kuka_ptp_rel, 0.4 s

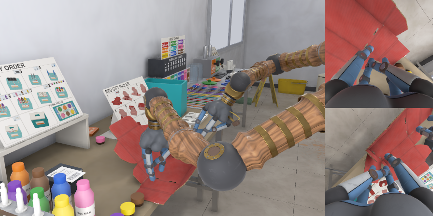R joints 51 75 -105 130 42 -72 79, 619 -86 886, 47 22 -86, 87 7 49, 0, tips 0 27 160, 32 5 190, -1 36 190, -32 4 190. L joints 42 60 -81 95 63 -96 43, 708 169 832, 1 -8 -100, -100 9 -2, 0, tips 0 -29 159, 32 -5 190, -1 -37 190, -32 -3 190. Torso joints 301. Base. Camera 265 1083 1377, 40 -87 -29, -91 -42 0

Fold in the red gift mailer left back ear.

R: PTP_REL {A1 -7.24, A2 5.08, A3 0.78, A4 -9.21, A5 10.07, A6 6.21, A7 -16.84}
L: PTP_REL {A1 1.11, A2 -1.81, A3 2.96, A4 -3.86, A5 -0.42, A6 -0.31, A7 9.48}
SET_torso({t1 1.9})
